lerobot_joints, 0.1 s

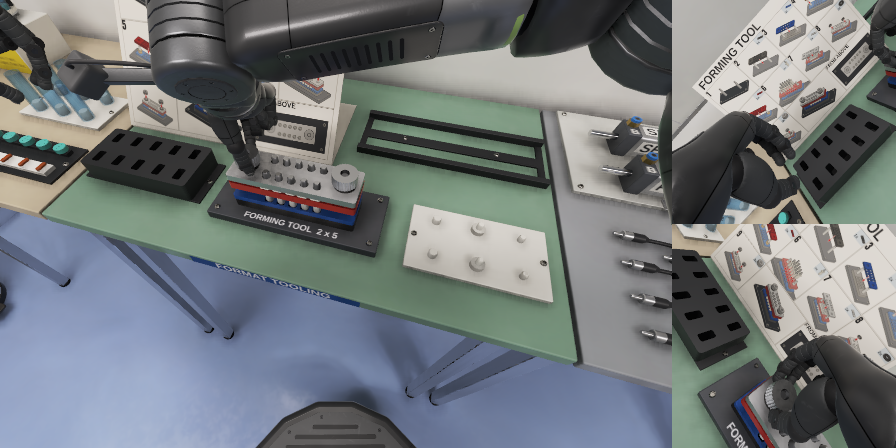R joints 128 0 -103 91 81 -71 86, 494 129 98, 0 0 -100, 99 17 0, 27, tips 11 21 124, 24 63 125, 6 64 125, -10 40 60, -21 40 54. L joints 123 73 -89 89 107 -74 -14, 530 393 181, 7 -4 -100, -84 53 -8, 18, tips 15 -30 125, 24 -63 126, 6 -63 125, -10 -40 66, -21 -39 60. Torso joints 177. Camera 159 3 397, 58 -1 -81, 0 -100 0
{"right_j1.pos": 128.1, "right_j2.pos": -0.3, "right_j3.pos": -103.0, "right_j4.pos": 91.4, "right_j5.pos": 80.7, "right_j6.pos": -71.4, "right_j7.pos": 85.8, "right_grip.pos": 28, "right_thumb_x.pos": 11.1, "right_thumb_y.pos": 21.5, "right_thumb_z.pos": 123.9, "right_index_x.pos": 24.2, "right_index_y.pos": 62.7, "right_index_z.pos": 124.7, "right_middle_x.pos": 6.4, "right_middle_y.pos": 64.2, "right_middle_z.pos": 125.3, "right_ring_x.pos": -9.8, "right_ring_y.pos": 39.7, "right_ring_z.pos": 59.6, "right_little_x.pos": -21.2, "right_little_y.pos": 39.8, "right_little_z.pos": 54.1, "left_j1.pos": 123.3, "left_j2.pos": 72.6, "left_j3.pos": -88.5, "left_j4.pos": 88.6, "left_j5.pos": 106.7, "left_j6.pos": -73.6, "left_j7.pos": -14.1, "left_grip.pos": 19, "left_thumb_x.pos": 15.0, "left_thumb_y.pos": -30.3, "left_thumb_z.pos": 124.7, "left_index_x.pos": 24.0, "left_index_y.pos": -63.4, "left_index_z.pos": 125.7, "left_middle_x.pos": 6.4, "left_middle_y.pos": -63.3, "left_middle_z.pos": 125.4, "left_ring_x.pos": -9.8, "left_ring_y.pos": -40.0, "left_ring_z.pos": 66.1, "left_little_x.pos": -21.1, "left_little_y.pos": -39.0, "left_little_z.pos": 59.5, "t1.pos": 177.0}

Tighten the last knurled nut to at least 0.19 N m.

{"right_j1.pos": 126.9, "right_j2.pos": -4.5, "right_j3.pos": -100.7, "right_j4.pos": 86.9, "right_j5.pos": 80.6, "right_j6.pos": -83.0, "right_j7.pos": 97.8, "right_grip.pos": 12, "right_thumb_x.pos": 19.1, "right_thumb_y.pos": 52.5, "right_thumb_z.pos": 113.9, "right_index_x.pos": 21.2, "right_index_y.pos": 48.7, "right_index_z.pos": 119.7, "right_middle_x.pos": 5.3, "right_middle_y.pos": 47.6, "right_middle_z.pos": 118.0, "right_ring_x.pos": -9.8, "right_ring_y.pos": 40.7, "right_ring_z.pos": 57.6, "right_little_x.pos": -21.2, "right_little_y.pos": 40.8, "right_little_z.pos": 52.1, "left_j1.pos": 123.7, "left_j2.pos": 72.4, "left_j3.pos": -88.3, "left_j4.pos": 88.5, "left_j5.pos": 106.7, "left_j6.pos": -74.0, "left_j7.pos": -13.9, "left_grip.pos": 19, "left_thumb_x.pos": 15.1, "left_thumb_y.pos": -29.7, "left_thumb_z.pos": 124.0, "left_index_x.pos": 24.0, "left_index_y.pos": -63.5, "left_index_z.pos": 125.7, "left_middle_x.pos": 6.6, "left_middle_y.pos": -64.1, "left_middle_z.pos": 125.3, "left_ring_x.pos": -9.9, "left_ring_y.pos": -40.0, "left_ring_z.pos": 66.1, "left_little_x.pos": -20.8, "left_little_y.pos": -39.0, "left_little_z.pos": 59.6, "t1.pos": 174.6}
